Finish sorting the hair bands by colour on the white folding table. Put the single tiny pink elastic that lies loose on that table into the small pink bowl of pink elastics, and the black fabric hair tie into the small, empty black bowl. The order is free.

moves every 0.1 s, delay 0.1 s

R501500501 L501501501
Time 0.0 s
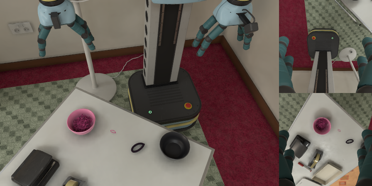C553 R453608373500600500598500519111t519434631i519566631m481566631r481434631e436544447 L558607373500600500402500480112t519566631i519434631m481434631r481566631e620565415

hold
hold
hold
R500501501 L500500501
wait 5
R499501501
R494505501499501499500e495506502
R485513500498503497500e487517503
R476525498498504495500e477531504
R470541496498505493500e470547501
R472558493499503491500e467562496
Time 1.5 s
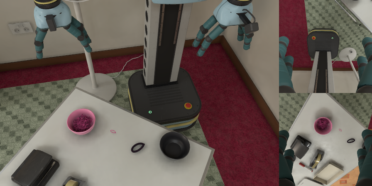C553 R449611373503600499598498517111t519434631i519566631m481566631r481434631e433548448 L558607373500600500402500480112t519566631i519434631m481434631r481566631e620565415

R481576489501501491500e469575488
R499589484502496492500e476583477
R521596478503491495500e486585464
R543595471503484498500e500583453
R561586467501479502500e512574442
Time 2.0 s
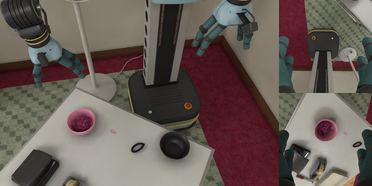C553 R443638368515599500597485517111t519434631i519566631m481566631r481434631e422576443 L557607373500600500402500480112t519566631i519434631m481434631r481566631e620565415

R572573464499475506500e523561440
R576556465497474509500e531545439
R571539467495474511500e534530444
R561525472494477511500e532518453
R545515479494483509500e525511467
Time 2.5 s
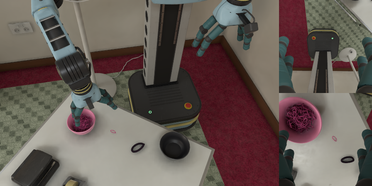C553 R467666355508600505589490546111t519434631i519566631m481566631r481434631e430600420 L558607373500600500402500480112t519566631i519434631m481434631r481566631e620565415

R528508487495489506500e516505480
R515503494
hold
hold
hold
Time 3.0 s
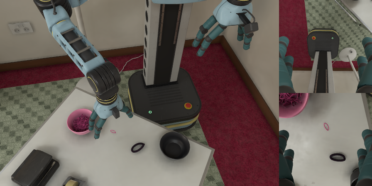C553 R479670349500600500581500559111t519434631i519566631m481566631r481434631e437603412 L558607373500600500402500480112t519566631i519434631m481434631r481566631e620565415

hold
hold
hold
hold
R500501502
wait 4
R502504499t500511500i500489500m500489500r500510500
R504509497t500512500i500488500m500488500r500512500
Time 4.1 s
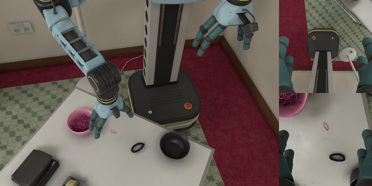C553 R479670350500600500580500559111t519434631i519566631m481566631r481434631e437602412 L558607373500600500402500480112t519566631i519434631m481434631r481566631e620565415

R506517495t500511500i500489500m500489500r500511500
R506523494t500511499i500490499m500490499r500510499
R505528496t500511499i500489500m500489500r500511500
R504531497t500511494i500489496m500489496r500511497
R502532499t500514486i500488489m500488489r500512490
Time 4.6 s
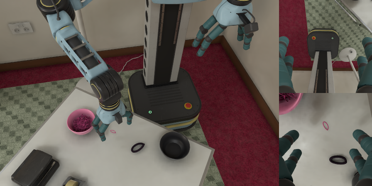C553 R481675348500600500580500559085t519450631i519551631m481551631r481448631e439605410 L558607373500600500402500480112t519566631i519434631m481434631r481566631e620565415

R502532500t500516483i500485484m500485484r500514485
R501530501t500513486i500485484m500485484r500515484
R501527501t500509491i500488488m500488488r500512487
R500522501t500508494i500491491m500491491r500509490
R500517501t500502497i500492495m500492495r500508494
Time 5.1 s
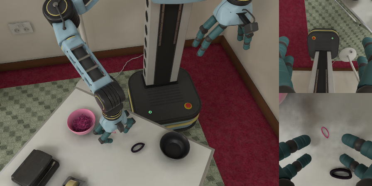C553 R481687347500600500580500559042t519472613i519531616m481531616r481469617e443610408 L558607373500600500402500480112t519566631i519434631m481434631r481566631e620565415

R500513501t500502499i500498498m500498498r500503498
R500511501t500502500i500498499m500498499r500503499
Rt500501500i500498499m500498499r500502499
Rt500503498i500494497m500494497r500505497
Rt500504497i500492496m500492496r500507496
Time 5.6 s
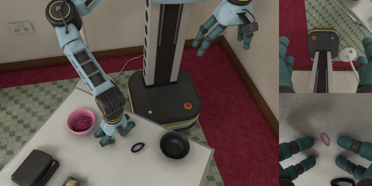C553 R481693347500600500580500559028t519478609i519523609m481523609r481477609e444612408 L558607373500600500402500480112t519566631i519434631m481434631r481566631e620565415

Rt500503499i500495498m500495498r500505498
hold
Rt500498503i500504503m500504503r500496503
Rr500496503
R501502500t500497503
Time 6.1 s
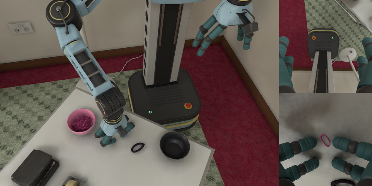C553 R481694347500600500580500559021t519481608i519518608m481518608r481482608e444612408 L558607373500600500402500480112t519566631i519434631m481434631r481566631e620565415

R500504500t500497502i500503501m500503501r500498501
R500505500t500497502
Rr500498501
Rt500496502i500502501m500502501
hold
Rm500503501r500498501
Ri500503502m500503502
Rt500503501i500497501m500497501r500503501
Rt500504501i500496501m500496501r500504501
R500504501
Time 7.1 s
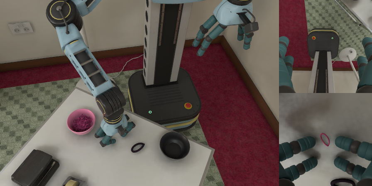C553 R481693347500600500581501559023t519480609i519520609m481520609r481480609e444612408 L558607373500600500402500480112t519566631i519434631m481434631r481566631e620565415

Rt500505501i500496501m500496501r500505501
Rt500504501i500496501m500496501r500504501
Rt500505501i500496501m500496501r500505501
Rt500505500i500495500m500495500r500505500
Rt500505500i500495500m500495500r500505500
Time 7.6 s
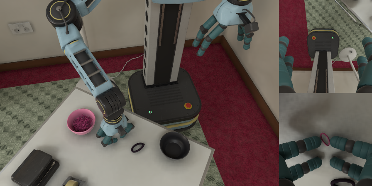C553 R481693347500600500580500559010t519487609i519514609m481514609r481487609e444612408 L558607373500600500402500480112t519566631i519434631m481434631r481566631e620565415

Rt500505500i500496500r500505500
Rt500504501i500496501m500496501r500504501
R500503501t500504501i500496501m500496501r500504501
Rt500504501i500496501m500496501r500504501
Rt500504501i500496501m500496501r500504501
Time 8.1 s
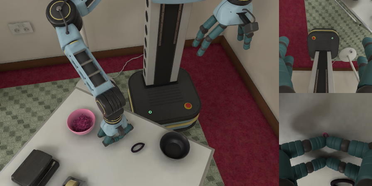C553 R481693347500600500580500559000t519495609i519508609m481507609r481494609e444612408 L558607373500600500402500480112t519566631i519434631m481434631r481566631e620565415

Rt500505500i500495500m500495500r500505500
R500504501m500495500r500505500
R500501501i500494499m500494499r500505499
R500496501
R500489501i500493498m500494498
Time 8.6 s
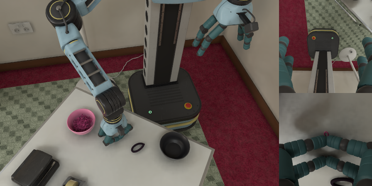C553 R481693347500600500580500559000t519496611i519507611m481506611r481495611e444612408 L558607373500600500402500480112t519566631i519434631m481434631r481566631e620565415

R500479501t500504496i500496496m500496496r500505496
R500467501t500506495i500493494m500493494r500508494
R501460501t500507494i500491492m500491492r500510492
R500461501
R500468501
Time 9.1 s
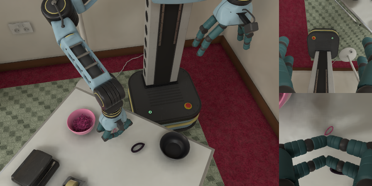C553 R481683347500600499581500559000t519497611i519507611m481506611r481495611e441609409 L558607373500600500402500480112t519566631i519434631m481434631r481566631e620565415

R500479501t500499499i500497498m500498498r500501498
hold
Rt500500498m500497497r500502497
Rt500502498i500496497m500496497r500503497
Rt500503498r500504497
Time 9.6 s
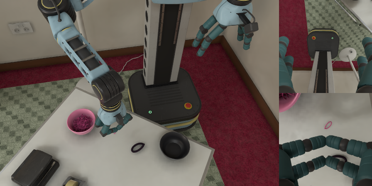C553 R481676347500600500580500559000t519495610i519507610m481506610r481494610e440606410 L558607373500600500402500480112t519566631i519434631m481434631r481566631e620565415

Ri500495497m500496497
Rt500502498i500496497
Rm500497497r500503497
Ri500497497
hold
R501502500t500501498
R502507501500502500500t500496500i500502499m500502499r500498499
R503514501500503500500t500488500i500511500m500511500r500489500
R504524502500505500500t500485500i500516500m500517500r500483500
R504531502500506500500t500486500i500514500m500515500r500485500
R503534501500505500500
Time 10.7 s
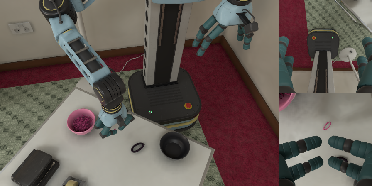C553 R482678347500600500582500558008t519487609i519512609m481511610r481489610e441607409 L558607373500600500402500480112t519566631i519434631m481434631r481566631e620565415

R502533501m500503499r500496499
R501528501t500499500
R500522501499501500500t500501500
R500516501i500499500r500501500
R500512501
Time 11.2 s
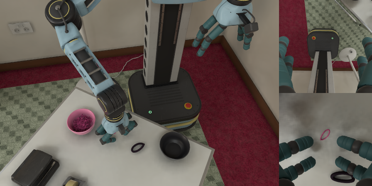C553 R483691347500600501584500554030t519477609i519523609m481523609r481477609e444612408 L558607373500600500402500480112t519566631i519434631m481434631r481566631e620565415

hold
R500505501
hold
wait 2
Rt500505500i500495500m500495500r500505500
hold
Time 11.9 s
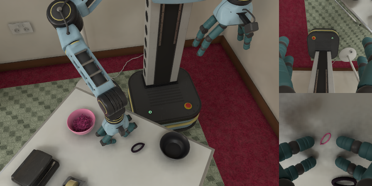C553 R483693347500600500585500553028t519478609i519522609m481523609r481478609e444613408 L558607373500600500402500480112t519566631i519434631m481434631r481566631e620565415

hold
Rt500504501i500496501m500496501r500504501
Rt500504501i500496501m500496501r500504501
Rt500504501i500496501m500496501r500504501
Rt500505501i500496501m500496501r500505501
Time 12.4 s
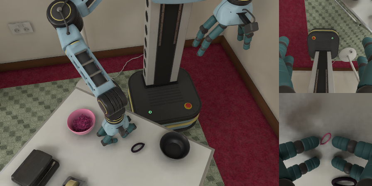C553 R483693347500600500585500553014t519485609i519515609m481516609r481484609e444613408 L558607373500600500402500480112t519566631i519434631m481434631r481566631e620565415

Rt500505500i500496500m500496500r500505500
Rt500505500i500496500m500495500r500505500
Rt500505500i500496500m500495500r500505500
Rt500504501i500496501m500496501r500504501
Rt500504501i500496501m500496501r500504501
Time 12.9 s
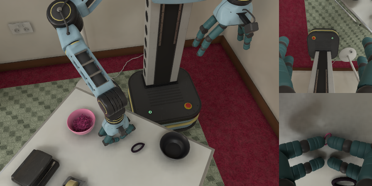C553 R483694347500600500585500553001t519493608i519509608m481509608r481491608e444613408 L558607373500600500402500480112t519566631i519434631m481434631r481566631e620565415

Rt500504501i500496501m500496501r500504501
Rt500505500i500495500m500495500r500505500
Ri500495500m500495500r500505500
Ri500500499m500494499r500506499
hold
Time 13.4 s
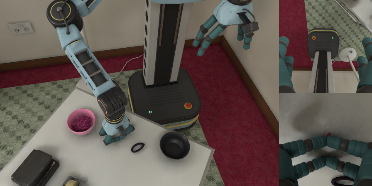C553 R483693347500600500585500553000t519496610i519508610m481506610r481494610e444612408 L558607373500600500402500480112t519566631i519434631m481434631r481566631e620565415

Ri500496497m500497497r500503497
Rt500504497i500493496m500494496r500506496
Rt500505496i500490494m500492494r500508494
R500501501
R500497501 L500501501
R500490501
R500481501
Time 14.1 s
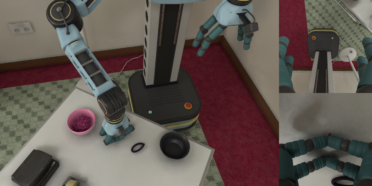C553 R483693347500600500585500553000t519497610i519508610m481506610r481495610e444612408 L558607373500600500402500480112t519566631i519434631m481434631r481566631e620565415

R501472501e493486500
R500464501
R501463501
R500466501
R500475501
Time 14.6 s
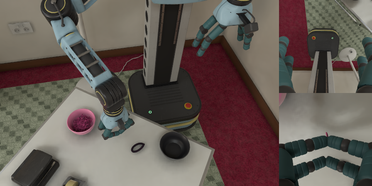C553 R483681347500600499585500553000t519497610i519508610m481506610r481495610e441608409 L558607373500600500402500480112t519566631i519434631m481434631r481566631e620565415

R500486501
hold
hold
hold
hold
R491499503500502500500
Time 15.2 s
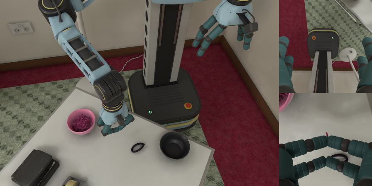C553 R483676347500600500585500553000t519497610i519508610m481506610r481495610e440606409 L558607373500600500402500480112t519566631i519434631m481434631r481566631e620565415

R481497506500505500500
R467496510500509500500
R456496514500511500500
R449498515500513500500
R446500516500513500500
